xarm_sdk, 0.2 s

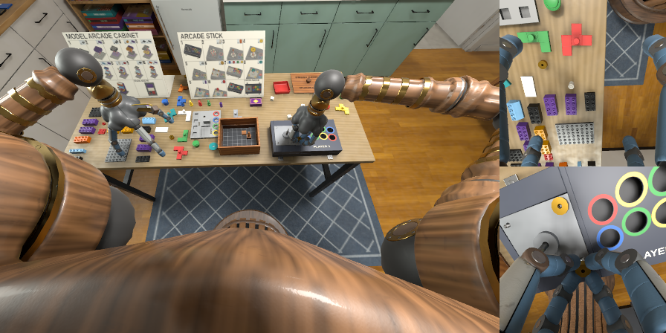R 524 -172 892, 2 3 -100, -83 -56 -4, 17, tips 0 -18 177, 18 0 177, 0 18 177, -18 0 177. L 415 454 970, 0 0 -100, -64 -77 0, 195, tips 0 110 179, 110 0 179, 0 -110 179, -110 0 179. Base. Camera 76 5 1521, 41 4 -91, 11 -99 0
right.set_servo_cartesian([524.3, -171.7, 891.9, -177.8, 0.9, -56.1])
right.set_gripper_position(72)
right.move_thumb(0.0, -18.0, 177.3)
right.move_index(18.2, -0.4, 177.5)
right.move_middle(-0.3, 18.3, 177.3)
right.move_ring(-17.6, 0.3, 177.4)
left.set_servo_cartesian([415.3, 453.7, 969.6, -180.0, -0.1, -39.8])
left.set_gripper_position(850)
left.move_thumb(0.0, 109.7, 178.8)
left.move_index(109.8, 0.0, 178.8)
left.move_middle(0.0, -109.8, 178.8)
left.move_ring(-109.8, 0.0, 178.8)
base.move(0.0, 0.0, 0.0)

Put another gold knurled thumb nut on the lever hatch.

right.set_servo_cartesian([523.5, -170.1, 881.1, -177.7, 0.9, -56.1])
right.set_gripper_position(9)
right.move_thumb(0.0, -15.5, 176.0)
right.move_index(12.0, -0.3, 174.3)
right.move_middle(-0.3, 12.3, 174.3)
right.move_ring(-10.5, 0.3, 174.4)
left.set_servo_cartesian([415.4, 453.7, 969.6, -180.0, -0.2, -39.8])
base.move(0.0, -0.2, 0.0)
